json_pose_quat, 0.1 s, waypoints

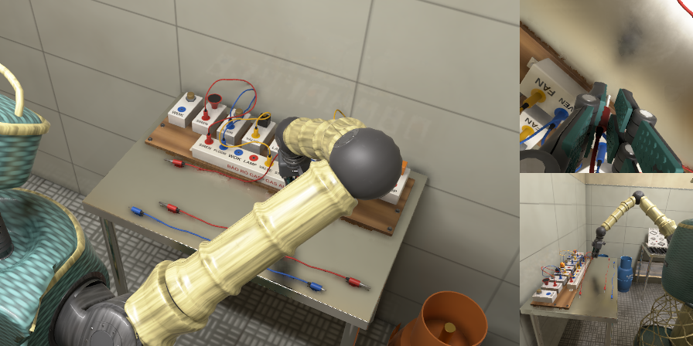R 732 -264 981, 22 -1 -98, -48 87 -11, 13. Base. Camera -319 -665 2198, 62 30 -72, 47 -88 4
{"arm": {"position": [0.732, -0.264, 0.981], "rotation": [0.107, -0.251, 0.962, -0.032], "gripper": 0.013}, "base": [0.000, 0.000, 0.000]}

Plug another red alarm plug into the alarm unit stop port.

{"arm": {"position": [0.810, -0.241, 0.970], "rotation": [0.164, -0.184, 0.969, 0.031], "gripper": 0.000}}
